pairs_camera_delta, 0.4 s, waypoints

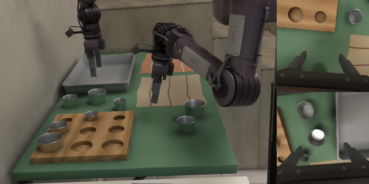R -162 -90 1453, 8 93 36, 7 -36 93, 110. L 55 6 1263, -15 92 37, 6 -37 93, 87. Base. Camera 556, -8 -93 -36

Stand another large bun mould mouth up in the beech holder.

R: rotation rx=+0.0 ry=+0.0 rz=+0.0 | L: position x=+83 y=-7 z=-1 rotation rx=-0.4 ry=+0.0 rz=-0.1 grip=+8 | base forward=+0 left=+0 turn_left=+0.0
